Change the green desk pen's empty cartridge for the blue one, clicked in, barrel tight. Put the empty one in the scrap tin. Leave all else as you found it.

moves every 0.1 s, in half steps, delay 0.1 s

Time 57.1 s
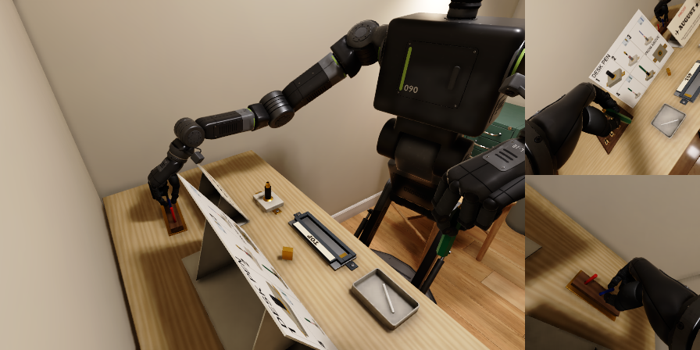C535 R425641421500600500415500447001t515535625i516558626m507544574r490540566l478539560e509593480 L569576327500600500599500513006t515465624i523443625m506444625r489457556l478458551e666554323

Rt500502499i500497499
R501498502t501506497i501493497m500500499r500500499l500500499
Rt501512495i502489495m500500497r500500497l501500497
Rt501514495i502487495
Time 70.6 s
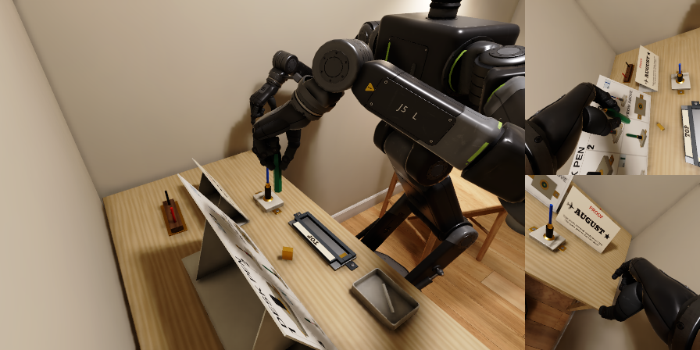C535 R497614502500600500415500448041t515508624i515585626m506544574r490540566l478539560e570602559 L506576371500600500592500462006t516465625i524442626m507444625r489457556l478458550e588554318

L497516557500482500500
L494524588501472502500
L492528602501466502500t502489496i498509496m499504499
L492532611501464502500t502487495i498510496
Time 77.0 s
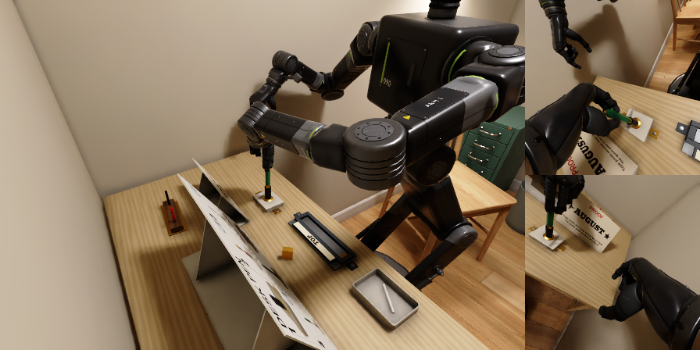C535 R497614502500600500415500448041t515508624i515585626m506544574r490540566l478539560e570602559 L501621437500600500484500401006t515464624i524443625m506444625r489457556l478458550e545564358

L504498498500620500500
L503498496498622501500e463478629
L503498496498622501500
L501498497498620501500
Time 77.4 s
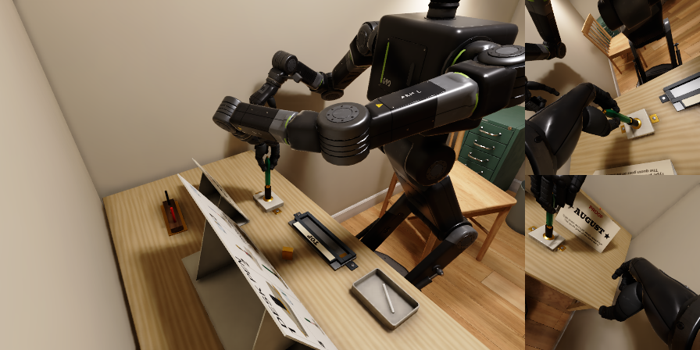C535 R497615502500600500415500448041t515508624i515585626m506544574r490540566l478539560e570602559 L500621437500600501418501443006t515465624i524443625m506444625r489457556l478458550e538564380

L504498498498604501500t502493498i499506498m500502499
L503496496498562501500t500499500i500501500m500501500
Lt500501500i500499500m500499500
L502498495498504501500t499501500i500498500m500498500
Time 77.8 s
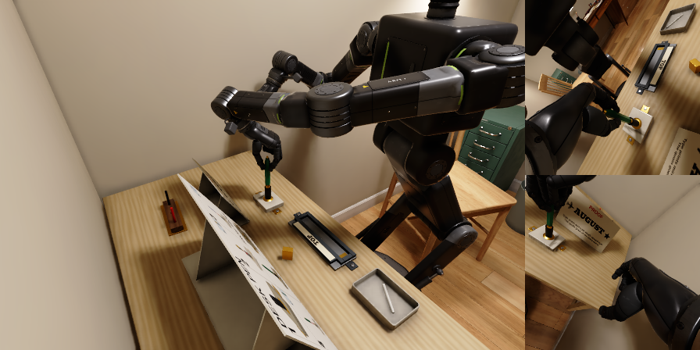C535 R497615502500600500415500448041t515508624i515585626m506544574r490540566l478539560e570602559 L501621437501600501400501506007t515466624i524443625m506445625r489457556l478458550e536561398

Lt500501500i500498500m500497500
L501498497t500502500i500497500m500497500
Lt500504499i500497500m500495500
hold
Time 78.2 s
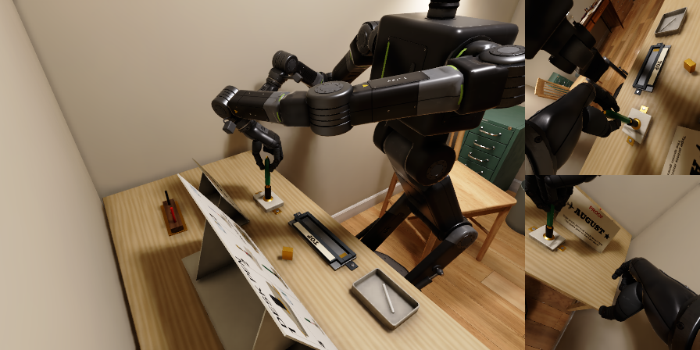C535 R497614502500600500415500448041t515508624i515585626m506544574r490540566l478539560e570602559 L500621437500600500400500508012t515468625i524440625m505441625r489457556l478458550e536560398

Lt500501500
Li500499500m500498500r500501502l500501501
Li500498500r500502506l501502505
Lm501499500r500501505l501501504
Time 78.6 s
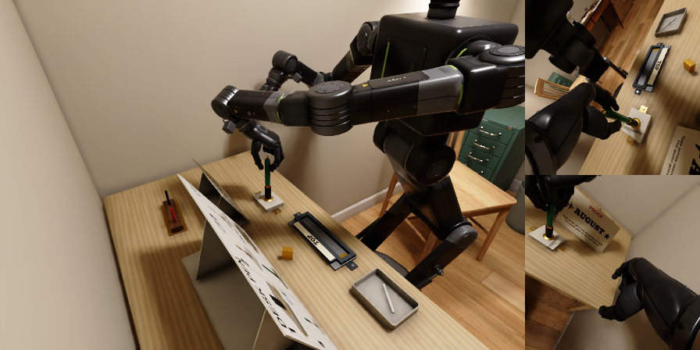C535 R497614502500600500415500448041t515508624i515585626m506544574r490540566l478539560e570602559 L500621437500600500400500508018t514470624i524438625m506437625r489458557l478459551e536560399

Lr501503505l501501506
Lr501502504
Ll501501504
L504498498500496500500r500500502l500500502
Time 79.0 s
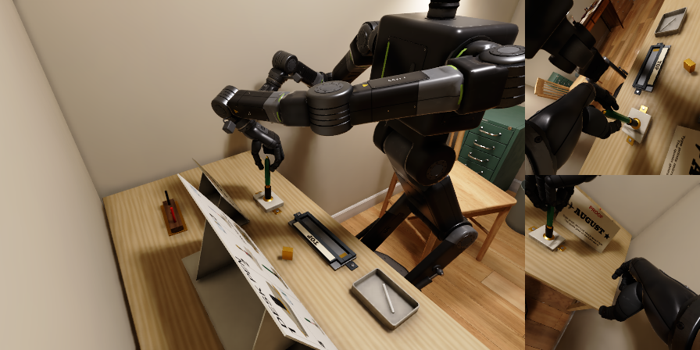C535 R497614502500600500415500448041t515508624i515585626m506544574r490540566l478539560e570602559 L500621437500600500400500508018t515470624i524436625m506437625r490461564l478461558e536560399

L504498498500462500500e501498470
L504498498501418502500r500499501l500500501
L502498495501386502500
L502498495502376499500e521522374
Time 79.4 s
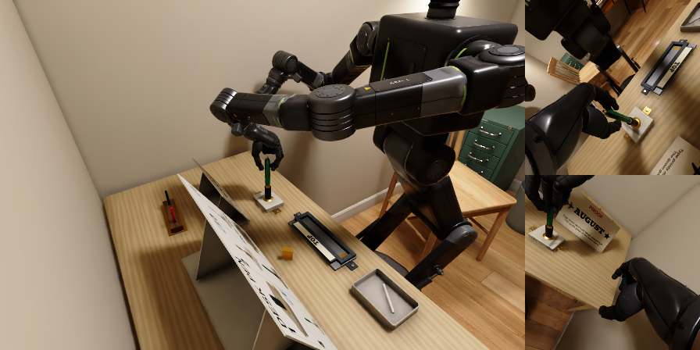C535 R497615502500600500415500448041t515508624i515585626m506544574r490540566l478539560e570602559 L500621437499600499403499475018t515470624i524436625m506437625r490460565l478461559e536561393

L503496496502376499500
L504496498502376499500
L504496500503376501500e546508380
L504496500503378501500
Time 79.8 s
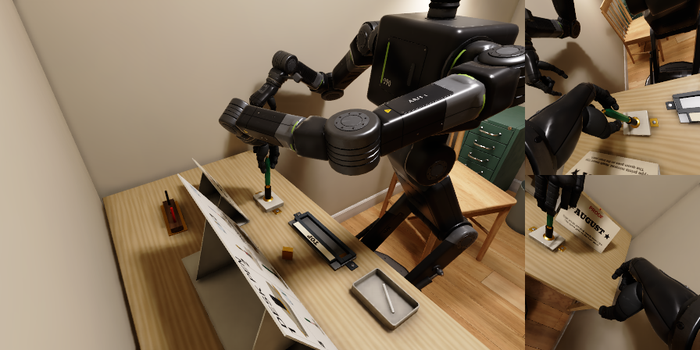C535 R497614502500600500415500448041t515508624i515585626m506544574r490540566l478539560e570602559 L500621437500600499453499412018t515470624i524436625m506437625r491460566l479461560e541565369

L504496500503392501500e537468415
L504498500503406501500
L503496501503416501500
L504498500503422501500e507452477
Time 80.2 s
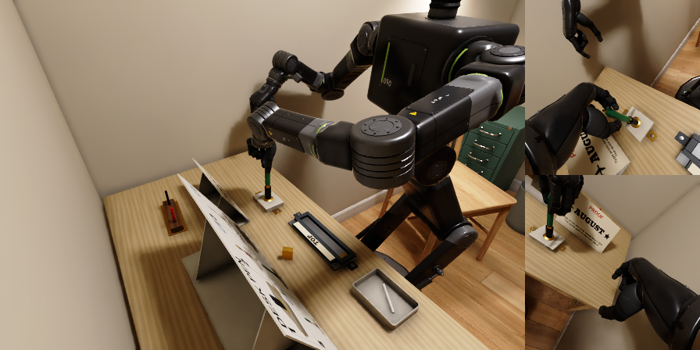C535 R497614502500600500415500448041t515508624i515585626m506544574r490540566l478539560e570602559 L501621437500600499521499402018t515470624i524436625m506437625r491460566l479461560e548560352

L504498500501426502500
L504498498500428500500
L504498500502424499500
L502498499502414499500
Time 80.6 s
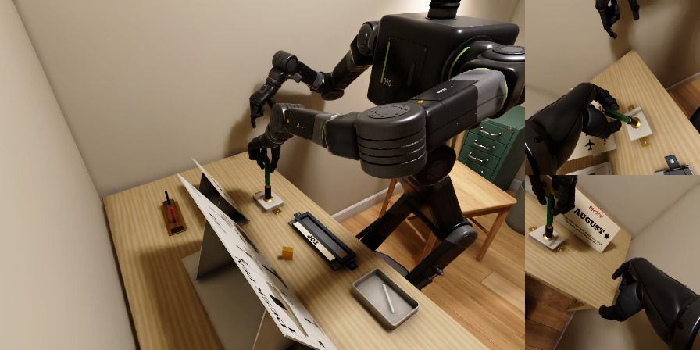C535 R497614502500600500415500448041t515508624i515585626m506544574r490540566l478539560e570601559 L501621437501600499565499424018t515470624i524436625m506437625r491460566l479461560e548553349

L500498500501404502500
L498496501501392502500e478544551
L498496501501382502500
L500498500500376500500e463536593
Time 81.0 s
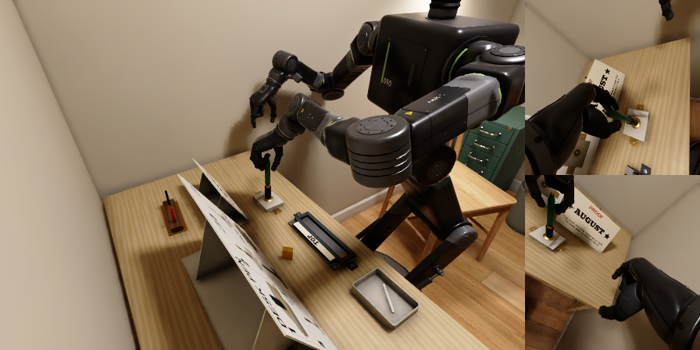C535 R497614502500600500415500448041t515508624i515585626m506544574r490540566l478539560e570601559 L501621437500600501598500480018t515470624i524436625m506437625r491460566l479461560e547561354

L500500500497374499500
L500498500497376499500e468528613
L504500500497374499500t500499500m500501500e469500611
L504498498497376499500t500495500i500504500m500505500e474486606
